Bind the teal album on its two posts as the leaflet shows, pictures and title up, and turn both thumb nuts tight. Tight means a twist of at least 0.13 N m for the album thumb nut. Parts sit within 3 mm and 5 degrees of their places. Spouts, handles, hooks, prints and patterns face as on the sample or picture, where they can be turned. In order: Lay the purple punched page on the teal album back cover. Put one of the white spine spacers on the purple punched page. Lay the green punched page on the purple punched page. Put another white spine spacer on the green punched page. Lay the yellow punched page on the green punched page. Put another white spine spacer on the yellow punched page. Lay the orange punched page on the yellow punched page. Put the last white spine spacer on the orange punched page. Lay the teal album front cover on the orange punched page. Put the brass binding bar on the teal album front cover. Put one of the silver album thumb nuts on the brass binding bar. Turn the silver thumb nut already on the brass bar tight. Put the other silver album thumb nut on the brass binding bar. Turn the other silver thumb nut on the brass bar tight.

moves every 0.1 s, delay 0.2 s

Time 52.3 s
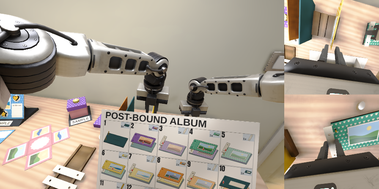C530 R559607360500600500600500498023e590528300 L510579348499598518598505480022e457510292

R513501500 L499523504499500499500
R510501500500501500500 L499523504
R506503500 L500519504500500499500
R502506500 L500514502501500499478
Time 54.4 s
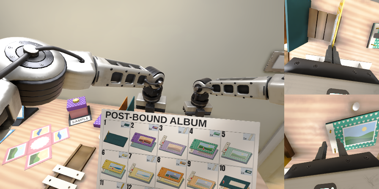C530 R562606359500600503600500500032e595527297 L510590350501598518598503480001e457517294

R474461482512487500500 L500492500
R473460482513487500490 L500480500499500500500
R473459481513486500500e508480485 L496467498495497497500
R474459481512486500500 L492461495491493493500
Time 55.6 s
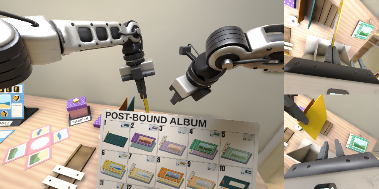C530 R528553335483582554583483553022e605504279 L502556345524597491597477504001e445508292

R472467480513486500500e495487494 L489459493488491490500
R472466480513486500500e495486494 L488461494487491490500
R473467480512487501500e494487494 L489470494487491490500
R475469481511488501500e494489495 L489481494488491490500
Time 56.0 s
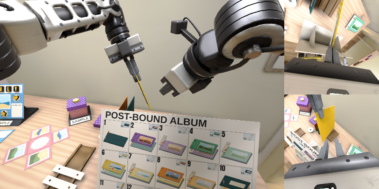C530 R516538326471571564571471564022e603497276 L497538341540589478590465524001e442506291

R481476486509491500500e495491496 L488490494488491490500
R487485491506494500500 L488495495487490490500
R493493496503497500500 L489497495487490490500
R498498499 L489497495488491490500
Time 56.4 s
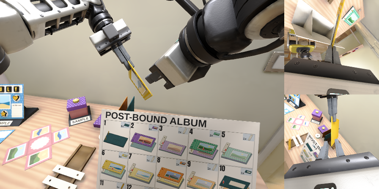C530 R506526318459559569560460569022e601492274 L492528339557576469580458543001e436507291

L489497495488491490500
L489497496488492491500
L492498497491494493500
L495498498495496495500
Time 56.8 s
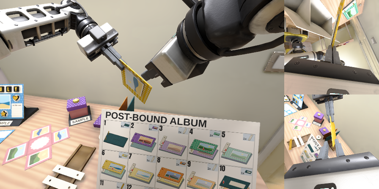C530 R504524317457557570558458570022e600492274 L487527337572560465566457562001e423511290

hold
L499500500499499499500
hold
hold
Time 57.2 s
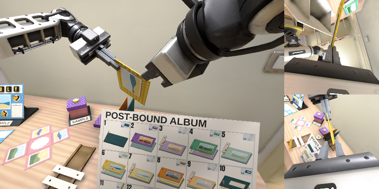C530 R504524317457557570558458570022e600492274 L484526336579551465558458570001e417514289

R496505508500498499500
R492511517500497498500
R489516521
R488517521 L500500500
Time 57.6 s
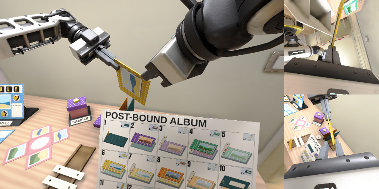C530 R504524318457557569557458571022e600492275 L484526336579551465558458570001e416514289

R489515517
R492511513e491501509
R496506508e495499503
hold
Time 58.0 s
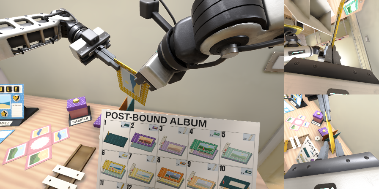C530 R499531327456558569555457572022e594494281 L484526336579551465558458570001e417514288

hold
R500499499500500500478
hold
hold
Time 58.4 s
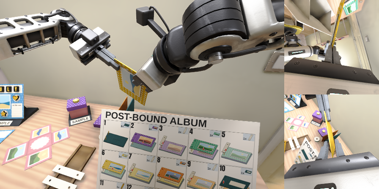C530 R498533329456558569555457571022e593494282 L484526336579551465558458570001e417514288

hold
hold
L500501499500501501500
hold
hold
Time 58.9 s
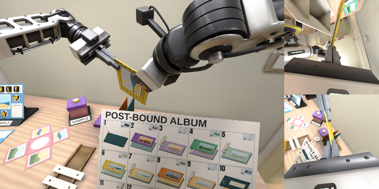C530 R498533329456558569556458571004e593494282 L484526336579550466557458571001e416514288

L499500499500501501523
hold
L500500500
hold
R505503499500500501500 L496497502
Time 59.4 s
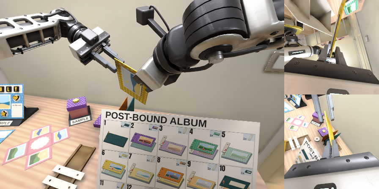C530 R498533329457558569555457571004e593494282 L484526336579551465558458570024e416514288

R516508496499500502500 L488493505
R525514503496501505500 L485490507
R529520518492503510500 L487490506
R529523529489504514500 L491493505510506496500
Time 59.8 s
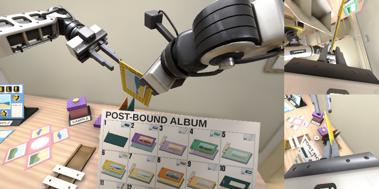C530 R502535328455558568556459572004e597496281 L481524337579551465558458570024e418513289

R529523531488504515500 L495497503527517488500
R529523530489504515500e522528490 L499500501539525483500
R530522531489504515500 L500500500543528481500
R530521532489504515500 L500500500543529481506
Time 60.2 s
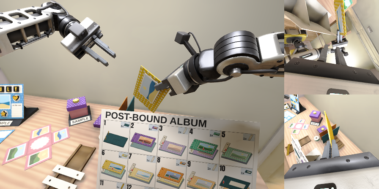C530 R515545340447559561566484573004e609510279 L477522339579551466562436546024e420513290

R529522532489505515500 L500500500543529481500
R529522531489505515500 L497505498535523484500
R529521531489504514500 L491514495521514491500
R529521531489504514500 L484525492513508496500
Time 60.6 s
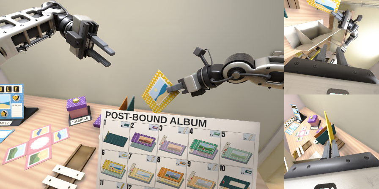C530 R528555354437555555571512569004e616521276 L477522338578551465543414472030e420516291

R529522531489504515500 L478534489513508498500e467514487
R530521527489504515500 L474539488514509498500
R530520518489504515500 L474540487514509497500
R531521507489504515500 L474540487515509497500
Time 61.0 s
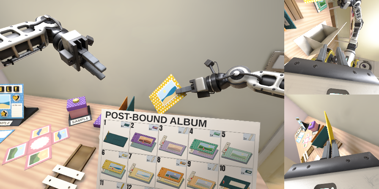C530 R541564367429550550569539560004e616531277 L470534335577554466532421447030e410522287

R533521495489504515500 L474540487515509498500
R534520487489504515500 L474540487515510498500
R534520484489504515500 L474540487515510497500
R534521484489504515500 L474540487514509497500
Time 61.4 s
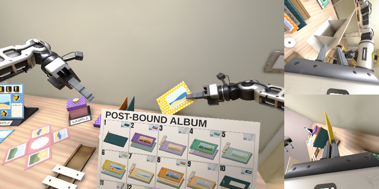C530 R555573369421541546561564547004e618540276 L459552329574559468521434427030e397531280

R534521485488504515500 L474540487514509498500e482513480
R535521486488504515500 L474540488515510498500
R534520486489504515500 L474541488515510498500
R535521485489504514500 L474540487515510497500
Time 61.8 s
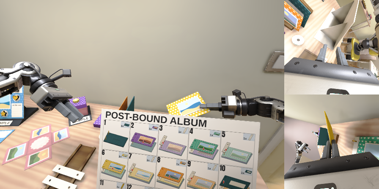C530 R570583362416530545546583531004e621546268 L447569323572563471507452413030e388538271

R535521485489504514500 L474539487515509497500
R534523486489504515500e496511503 L474540488515509497500
R533526486489503515500 L474540488514510498500
R528524489490503512500 L475540488514510498500
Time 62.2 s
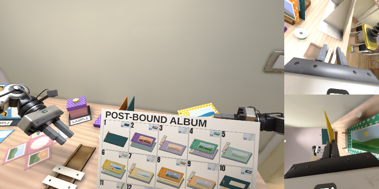C530 R586592356413519546528595514004e622550266 L436587318571566476492473404030e382545262

R520519492493502508500 L476538488514509498500
R511511495496501505500 L479532490512507498500
R504504498 L485522494509505498500
L492512497505503499500
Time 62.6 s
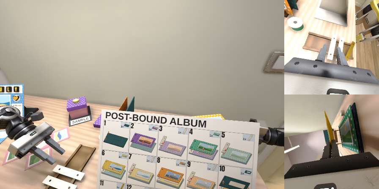C530 R597602351413511548513599501004e618557269 L425604313571568480478493403030e379550255

hold
hold
L500500500
hold
R500502500 L500505500
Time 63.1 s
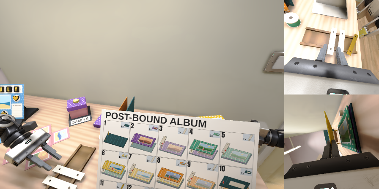C530 R597602351413510548512599500004e618559269 L422609311571568481474500403030e378552252

R500504500501501500500 L501513500
R500506500 L501518499
R500508500 L500518499
R500507500499500499500 L500512500
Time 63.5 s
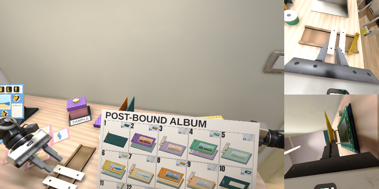C530 R597603351413510548512599501004e617559269 L422612311571568481474500403030e378553253

R500507500498500498500 L500506500
R500508501497500496500 L500501500500500501489
R500509501496500495500
R500509500495500494500 L500500501
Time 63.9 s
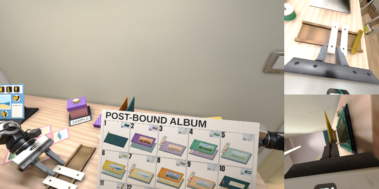C530 R597605351413509548510599500004e616561271 L422617311571568481474500403025e379555254

R501509500
L500500501500500500496
hold
hold
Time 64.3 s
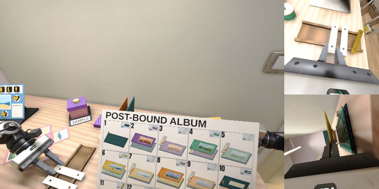C530 R597605351413510548510599499004e616561271 L422617311570568481474500403023e380555254

R501504500498500495500 L501487501
R501499499499500497500 L503473501500499500500
R502495499500500498500 L507460502501497501500
R502494499502500500500 L511452503501495501500e492480491
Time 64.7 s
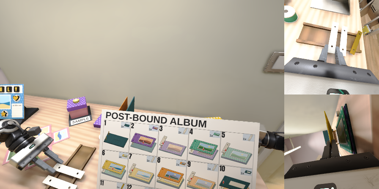C530 R597605351413510548511599499004e616561271 L423613312570569481475500403023e379554254

R501495500 L514449504500495502500
L515449505500495502500
L514448505500494502500
L514448504500494502500
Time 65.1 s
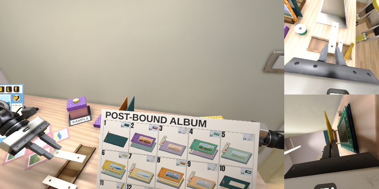C530 R597603351413509549511599501004e617560269 L427592313569571487481500402023e376546250

L514449504500494501500
L514449505500494501500
Re500500501 L514449505500494502500e503483508
L515449504500495502500e504481509
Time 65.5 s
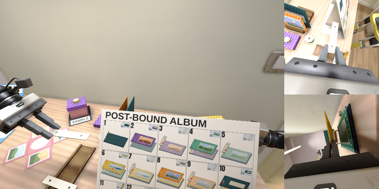C530 R597603351413509549511599501004e617560269 L433570315568573494491500400023e375540250

L518452505501493502500
L522458509501491503500
L531474516501488505500
L540490523501484506500
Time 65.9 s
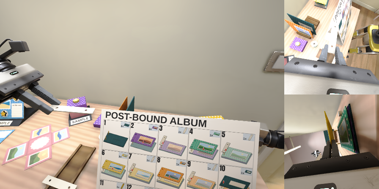C530 R597603351413509549511599501004e617559270 L441548317566575501501501400023e377533254

L544500527501482506500
L544503527501482506500
L545505521502483506500
L546506515502482506500e526481525
